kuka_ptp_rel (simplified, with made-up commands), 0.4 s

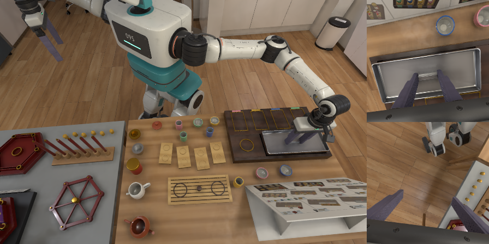R joints 130 73 -97 120 -63 111 -98, 325 -326 300, 0 0 -100, 51 86 0, 128. L joints 98 140 -97 80 -97 89 -19, -53 720 64, -4 -2 -100, 66 -75 -1, 49. Torso joints 310. Base. Camera 525 590 783, -41 -37 -83, -63 78 -3

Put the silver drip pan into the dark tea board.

L: PTP_REL {A1 1.00, A2 0.72, A3 -1.19, A4 0.49, A5 -0.12, A6 -1.60, A7 -0.04}
L: GRIP(39.4)
